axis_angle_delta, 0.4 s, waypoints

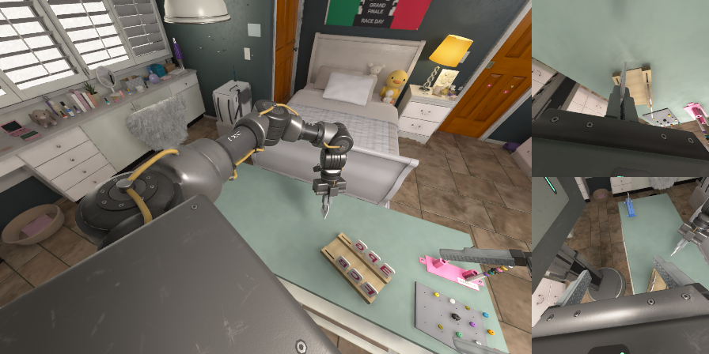R 350 -82 486, -27 72 -64, 91 41 8, 110. L 562 208 186, -19 -28 -94, 81 -58 0, 3. Base. Camera 104 61 795, 46 51 -72, 74 -67 0

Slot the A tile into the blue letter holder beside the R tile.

right position: 0.0 -0.1 0.0
left position: -6.2 13.8 0.2; rotation: 0.01 -0.01 -1.00 25.8; gripper: 0.0
base: 0.0 0.0 0.0
